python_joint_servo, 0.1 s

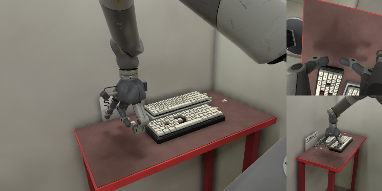R joints -30 48 -47 103 31 64 -54, 596 -25 61, -3 8 -100, 100 -5 -3, 29, tips 0 -27 158, 30 124 157, 0 25 160, -30 125 157. Torso joints 740. Camera 44 319 443, 75 -55 -38, -61 -79 -8
arm.servo_j([-0.532, 0.831, -0.825, 1.800, 0.538, 1.111, -0.950])
arm.gripper.move(0.029)
arm.move_thumb(0.000, -0.027, 0.158)
arm.move_index(0.030, 0.124, 0.157)
arm.move_middle(0.000, 0.025, 0.160)
arm.move_ring(-0.030, 0.125, 0.157)
torso.move(0.740)

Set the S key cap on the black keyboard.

arm.servo_j([-0.486, 0.803, -0.765, 1.798, 0.466, 1.065, -1.182])
